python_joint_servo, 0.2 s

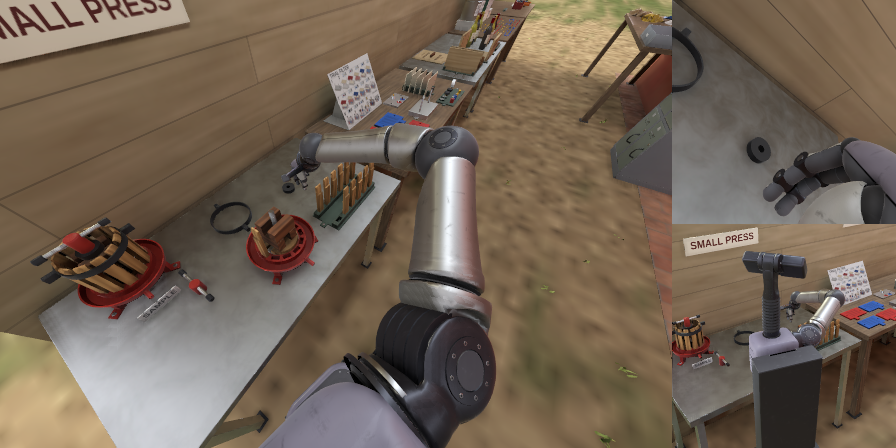R joints 123 55 39 87 -96 -40 44, 593 -315 224, -2 -1 -100, 99 -15 -2, 19, tips 12 23 104, 20 55 105, 5 55 105, -8 34 55. Torso joints 846. Base. Head -40 52. Camera 108 -51 712, 47 -39 -79, -64 -77 0
arm.servo_j([2.149, 0.959, 0.683, 1.518, -1.675, -0.707, 0.774])
arm.gripper.move(0.019)
arm.move_thumb(0.012, 0.023, 0.104)
arm.move_index(0.020, 0.055, 0.105)
arm.move_middle(0.005, 0.055, 0.105)
arm.move_ring(-0.008, 0.034, 0.055)
torso.move(0.846)
base.move(0.000, 0.000, 0.000)
head.move(-0.697, 0.909)

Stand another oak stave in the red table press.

arm.servo_j([1.925, 1.018, 0.878, 1.224, -1.234, -0.646, -0.047])
arm.move_thumb(0.012, 0.022, 0.104)
arm.move_ring(-0.008, 0.033, 0.054)
